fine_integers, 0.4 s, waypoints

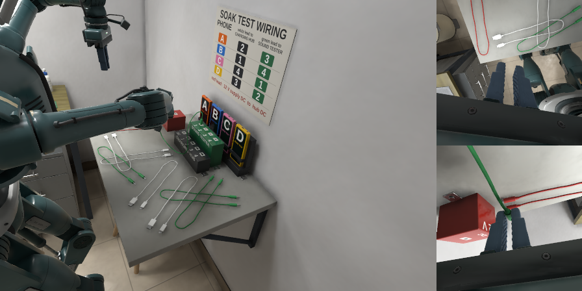R 505 219 74, 10 61 -79, -99 16 -1, 9. L 328 231 313, 6 -3 -100, -43 -90 0, 13. Base. Camera 192 -689 606, 49 68 -55, 85 -51 14
50520,21876,7373,-16699,19563,5708,853,32772,23119,31292,30441,-6916,1074,1309,0,0,0

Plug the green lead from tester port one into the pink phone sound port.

50281,15995,14535,-23909,16699,4053,0,32779,23129,31311,30442,-6915,1073,1309,-11,-11,0
